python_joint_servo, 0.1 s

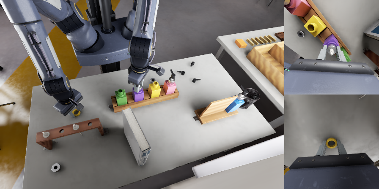R joints 5 40 -21 114 -15 21 -41, 391 -323 14, 0 0 -100, 55 -83 0, 35. L joints -40 49 -14 93 -9 49 73, 449 -16 126, 0 0 -100, 60 -80 0, 31. Torso joints 541. Base. Camera 826 -215 693, -48 28 -83, 44 90 5
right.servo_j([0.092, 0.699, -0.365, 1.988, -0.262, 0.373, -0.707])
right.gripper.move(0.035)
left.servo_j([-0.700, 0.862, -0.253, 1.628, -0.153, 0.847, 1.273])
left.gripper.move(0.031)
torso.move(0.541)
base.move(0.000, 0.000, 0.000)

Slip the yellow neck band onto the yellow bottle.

right.servo_j([0.090, 0.696, -0.366, 1.990, -0.262, 0.375, -0.706])
right.gripper.move(0.027)
left.servo_j([-0.590, 0.852, -0.093, 1.628, -0.310, 0.865, 0.852])
left.gripper.move(0.020)
torso.move(0.540)
